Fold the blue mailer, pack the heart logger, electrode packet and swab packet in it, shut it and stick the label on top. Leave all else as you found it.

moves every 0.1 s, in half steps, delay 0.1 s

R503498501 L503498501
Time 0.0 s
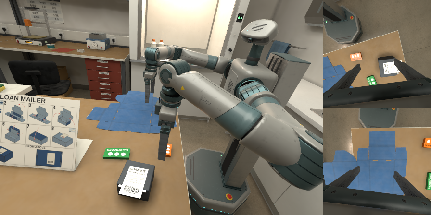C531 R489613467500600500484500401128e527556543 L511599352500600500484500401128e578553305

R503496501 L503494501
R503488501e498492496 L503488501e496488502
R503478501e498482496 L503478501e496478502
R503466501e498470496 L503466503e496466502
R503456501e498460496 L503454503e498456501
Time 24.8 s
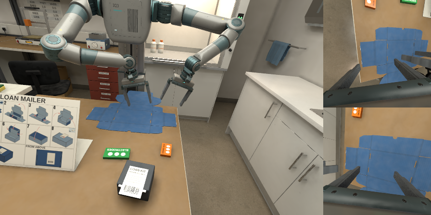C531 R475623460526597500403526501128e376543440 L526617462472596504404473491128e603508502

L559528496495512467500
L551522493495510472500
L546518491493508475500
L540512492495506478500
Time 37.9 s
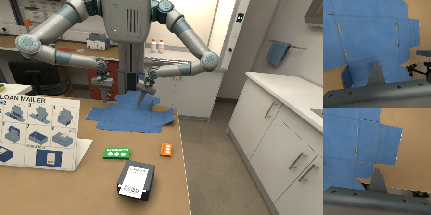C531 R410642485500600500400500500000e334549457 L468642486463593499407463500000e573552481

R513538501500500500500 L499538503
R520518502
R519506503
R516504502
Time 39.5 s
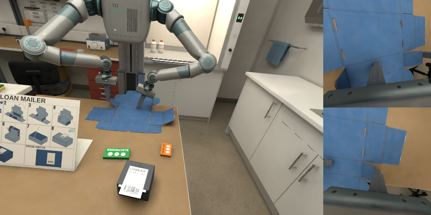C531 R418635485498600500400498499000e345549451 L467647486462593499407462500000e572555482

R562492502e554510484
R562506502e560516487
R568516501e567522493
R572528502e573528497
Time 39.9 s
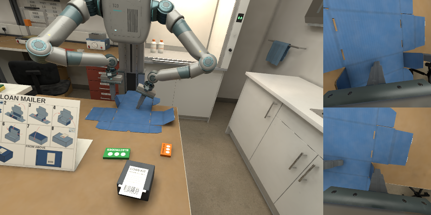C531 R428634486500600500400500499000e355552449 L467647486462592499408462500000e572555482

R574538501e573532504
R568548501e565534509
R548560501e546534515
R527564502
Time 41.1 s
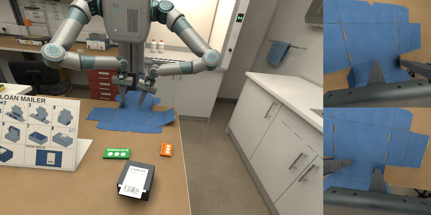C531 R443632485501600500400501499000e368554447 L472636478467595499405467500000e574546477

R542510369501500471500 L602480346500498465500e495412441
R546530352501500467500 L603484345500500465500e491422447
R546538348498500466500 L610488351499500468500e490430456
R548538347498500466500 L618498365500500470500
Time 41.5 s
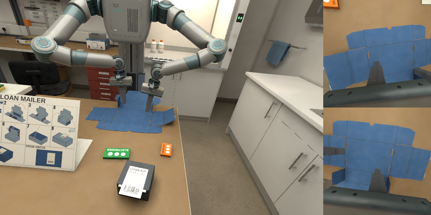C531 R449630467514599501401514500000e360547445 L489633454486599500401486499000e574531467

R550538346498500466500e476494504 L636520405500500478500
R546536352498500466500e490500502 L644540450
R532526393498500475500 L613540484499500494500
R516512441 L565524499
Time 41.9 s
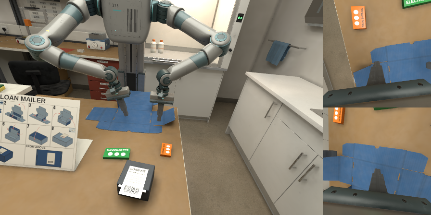C531 R458637439533594501406533499000e356546445 L513636435499600501400499500000e579524469

hold
R498500496
hold
hold
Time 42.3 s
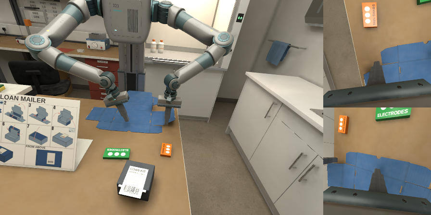C531 R460638435537593501407537499000e355546445 L518638435500600500400500500000e580524470

R503524501 L498522501
R503546503 L497544499
R503560503 L494558501
R501554502 L489554500
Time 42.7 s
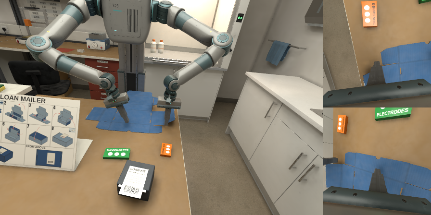C531 R460642435537593500407537499000e356548446 L518641435500600500400500500000e579526469

R499536503 L484536503
R497518503 L479518502
L478506500
R497514503500502500500 L485500500
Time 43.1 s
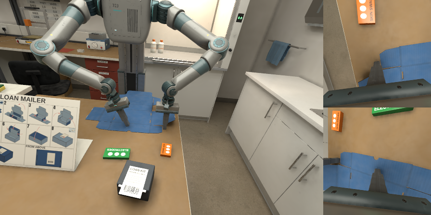C531 R460647434538593500407538499000e358551448 L516648435500600500400500500000e576530468

L489496500
L489488500e497492493
L489478500
L487468499
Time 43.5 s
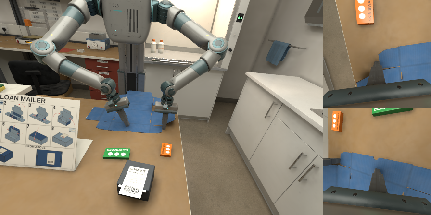C531 R460647434538593500407538499000e358551448 L515648435501600500400501499000e575530467

L482460499
L478456500
L472452501
L465452500
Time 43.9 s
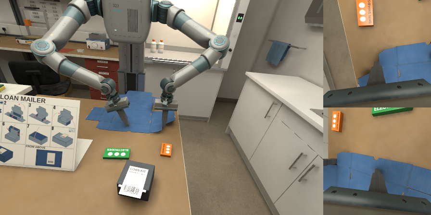C531 R460647434538593500407538499000e358551448 L514642435501600500400501500000e576527467

L461456499
L454460500
L450466500e482488477
L445474499
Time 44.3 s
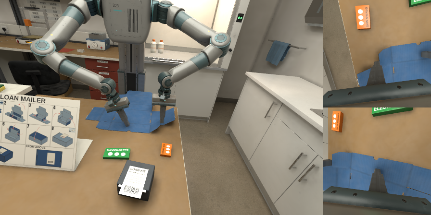C531 R460647434538593500407538499000e358551448 L510636435501600500400501500000e575525465

L439492500
L435506501
L431516501
L425526502
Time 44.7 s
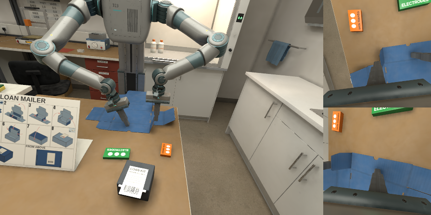C531 R460647434538592500408538499000e358551448 L499633435500600500400500500000e568526460

L425538502
L431548501e435542471
L451562501e445546482
L472566501e459540491
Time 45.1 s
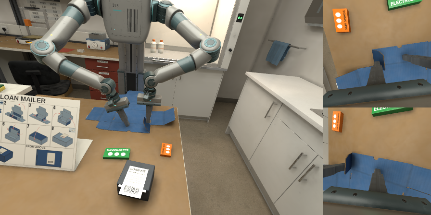C531 R460647434538592500408538499000e358551448 L489639435500600500400500500000e561532456

L489550500
R497506503 L496520502
R491466504e494474485 L498464501
R477426503501500506500 L494418502498500501500
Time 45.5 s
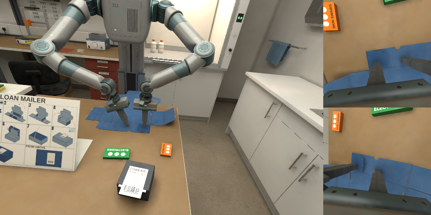C531 R460647434538592500408538499000e358551448 L485646435500600500400500500000e556536455

R426420501501500517500 L480388500498500510500
R371442503499500529500 L458398505499500524500
R327480507500500537500e422438496 L418468507501500549500e536506528
R306500504500500541500e423442503 L391536505501500569500e526556545
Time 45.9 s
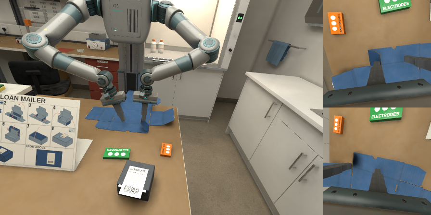C531 R451637434531595500405531500000e351543445 L483633434495600499400495500000e561530455

R300508500502500545500e427446507 L411556501499500559500
R309510501501500543500e436456512 L448538496499500538500
R362508502501500532500e456470510
R421504503
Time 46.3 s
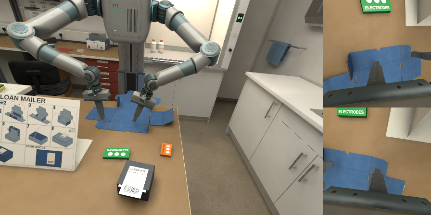C531 R420638434508600499400508500000e338534446 L469638435465594500406465500000e564537461

hold
hold
hold
hold
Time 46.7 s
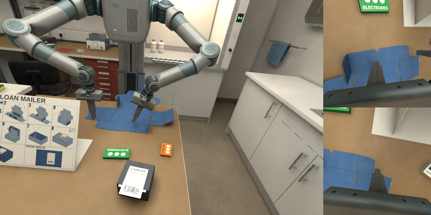C531 R410638434500600499400500500000e335532447 L468638435462593500407462500000e564537461

R496522506500502500500 L493522503500502500500
R494546511500504500500 L486544504500504500500
R495560513 L486558504
R501556508 L490556502
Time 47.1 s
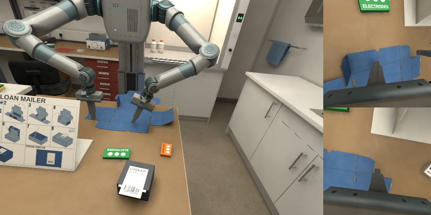C531 R409641435500600500400500501000e335534448 L467641435462593500407462501000e563539461

R512538503 L496538502
R520518502 L499520503
R520506502
R515504500
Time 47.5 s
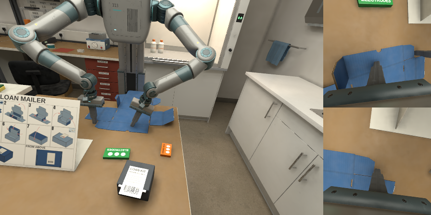C531 R410648436500600500400500502000e338539449 L466647435462593500407462502000e560543462

R513498499
R513490499e506494493
R513480499e502486490
R515468500
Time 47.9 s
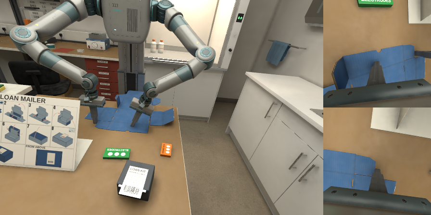C531 R411648436499600500400499502000e339539448 L466647435462593500407462502000e560543462

R520460500
R524454501
R529452501
R535452500
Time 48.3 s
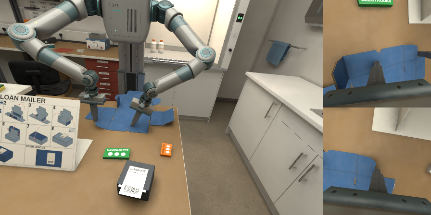C531 R412643436499600500400499502000e339536447 L466647435463593500407463501000e560543462

R541456500
R546460500
R550468500
R555476501
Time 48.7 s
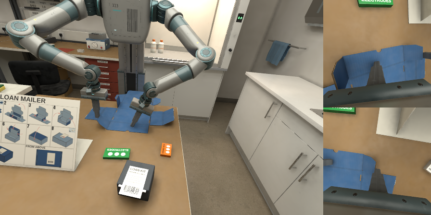C531 R416636436499600500400499502000e341533444 L466647435463593500407463501000e560543462

R561492500e547504482
R560504498
R566516498
R574528499
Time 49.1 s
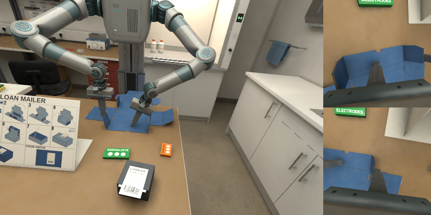C531 R427634436500600500400500502000e350534441 L466647435462593500407462501000e561543462

R576538500
R570548501
R550560500
R526566500e541538511
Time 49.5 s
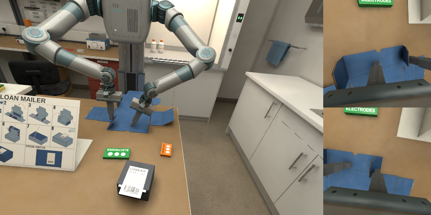C531 R437639435500600500400500502000e359539440 L466647435462593500407462501000e560543462

R509550501
R500522500 L499504503
R500470500 L499458503
R501424502 L499412503e523452488
